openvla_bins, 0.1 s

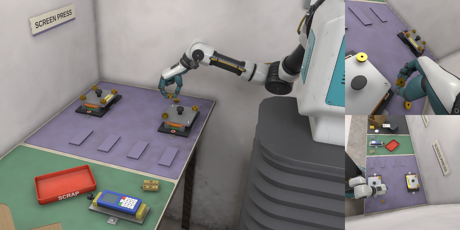R -8 -82 1358, -4 86 50, -100 -6 3, 18, tips 16 30 124, 23 62 125, 6 63 125, -10 43 56, -22 42 51. Base. Camera 687, 4 -86 -50

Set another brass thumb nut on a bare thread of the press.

130 132 124 128 119 123 8 128 126 129 128 129 129 128 129 129 128 128 128 128 128 128 128 128 128
